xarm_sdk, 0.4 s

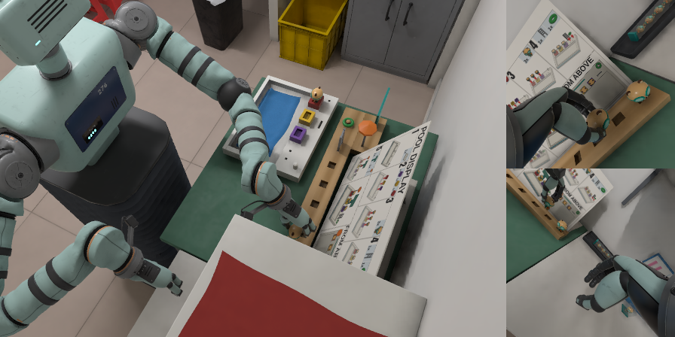R 425 -265 151, 0 0 -100, 100 0 0, 24, tips 12 21 104, 18 58 105, 4 58 105. L 624 -5 90, 1 0 -100, -100 -1 -1, 27, tips 13 -18 105, 18 -59 105, 3 -58 105. Base. Camera 755 -372 1056, -27 43 -86, 90 44 -6
right.set_servo_cartesian([424.5, -264.7, 150.7, -179.9, -0.1, 90.1])
right.set_gripper_position(258)
right.move_thumb(12.4, 20.7, 104.3)
right.move_index(17.7, 57.8, 105.3)
right.move_middle(3.6, 57.7, 105.1)
left.set_servo_cartesian([624.4, -4.6, 90.1, -179.6, -0.1, -89.4])
left.set_gripper_position(288)
left.move_thumb(12.6, -18.4, 104.5)
left.move_index(17.9, -58.5, 105.3)
left.move_middle(3.3, -58.0, 105.0)
base.move(0.0, 0.0, 0.0)

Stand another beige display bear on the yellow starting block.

right.set_servo_cartesian([424.3, -263.8, 151.1, -180.0, 0.0, 90.1])
right.set_gripper_position(263)
right.move_thumb(13.0, 19.9, 104.2)
right.move_index(17.5, 57.9, 105.5)
right.move_middle(3.7, 58.0, 105.7)
left.set_servo_cartesian([597.9, 80.0, 110.1, -179.8, -0.1, -89.7])
left.set_gripper_position(134)
left.move_thumb(13.9, -29.1, 102.5)
left.move_index(17.5, -50.7, 103.6)
left.move_middle(3.6, -56.1, 104.4)
